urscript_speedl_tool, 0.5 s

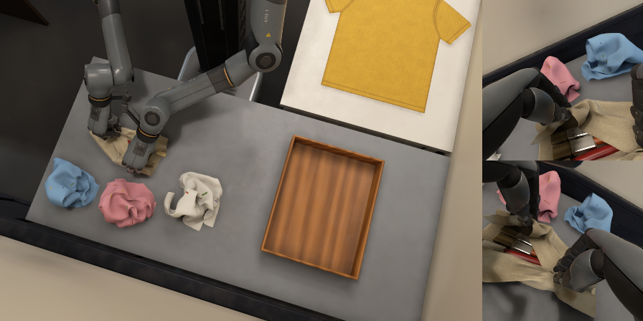R -413 1132 328, 17 98 -5, -51 5 -86, 0, tips 16 36 124, 24 49 125, 6 49 124, -13 48 121. L -353 1117 226, -34 94 -8, 28 18 94, 0, tips 16 -40 125, 24 -54 126, 6 -52 127, -13 -47 121. Base. Camera 1165, 0 98 20, 100 0 0

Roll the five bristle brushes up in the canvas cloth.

speedl(in_tool([0.002, 0.005, -0.016, 0.00, 0.00, 0.00]), a=5) # right
rq_move(254) # right
set_thumb([0.000, 0.000, 0.000]) # right
set_index([0.000, 0.000, 0.000]) # right
set_middle([0.000, 0.000, 0.000]) # right
set_ring([0.000, 0.000, 0.000]) # right
speedl(in_tool([0.000, 0.000, 0.000, 0.00, 0.00, 0.00]), a=5) # left
rq_move(255) # left
set_thumb([0.000, 0.000, 0.000]) # left
set_index([0.000, 0.000, 0.000]) # left
set_middle([0.000, 0.000, 0.000]) # left
set_ring([0.000, 0.000, 0.000]) # left
set_base([0.000, 0.000, 0.000])
